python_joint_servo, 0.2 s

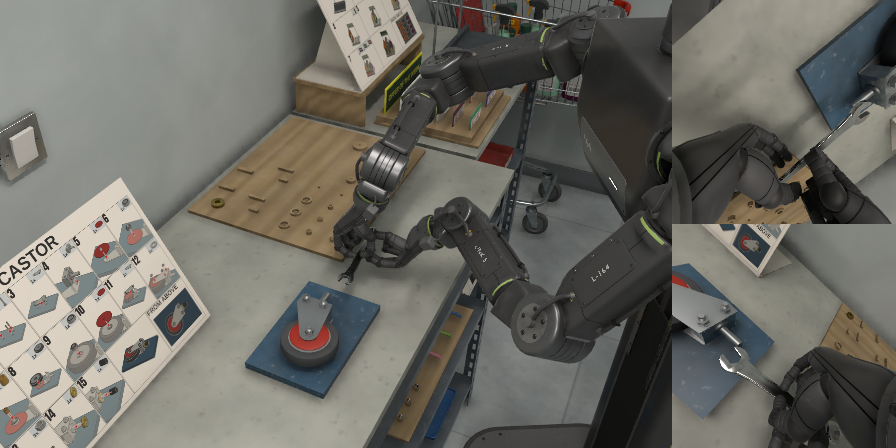R joints 57 38 -81 102 44 -81 94, 485 -122 68, -27 21 -94, 85 -42 -34, 2, tips 15 28 91, 16 47 92, 5 37 52, -9 36 47, -19 35 43. L joints 29 1 -79 87 -18 -63 -115, 465 -157 71, 91 -41 0, 0 0 100, 26, tips 12 -20 104, 20 -59 105, 5 -59 105, -8 -34 56, -18 -33 50. Torso joints 841. Base. Camera 580 904 938, -4 -79 -61, -100 5 0
right.servo_j([0.995, 0.657, -1.420, 1.775, 0.774, -1.411, 1.642])
right.gripper.move(0.002)
right.move_thumb(0.015, 0.028, 0.091)
right.move_index(0.016, 0.047, 0.092)
right.move_middle(0.005, 0.037, 0.052)
right.move_ring(-0.009, 0.036, 0.047)
right.move_little(-0.019, 0.035, 0.043)
left.servo_j([0.505, 0.020, -1.373, 1.523, -0.309, -1.104, -2.015])
left.gripper.move(0.026)
left.move_thumb(0.012, -0.020, 0.104)
left.move_index(0.020, -0.059, 0.105)
left.move_middle(0.005, -0.059, 0.105)
left.move_ring(-0.008, -0.034, 0.056)
left.move_little(-0.018, -0.033, 0.050)
torso.move(0.841)
base.move(0.000, 0.000, 0.000)

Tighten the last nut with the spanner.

right.servo_j([0.995, 0.658, -1.420, 1.776, 0.775, -1.411, 1.643])
right.gripper.move(0.000)
right.move_thumb(0.018, 0.039, 0.084)
right.move_index(0.017, 0.041, 0.089)
right.move_middle(0.005, 0.037, 0.053)
right.move_little(-0.018, 0.034, 0.044)
left.servo_j([0.509, 0.019, -1.370, 1.519, -0.302, -1.101, -2.017])
left.move_middle(0.005, -0.058, 0.105)
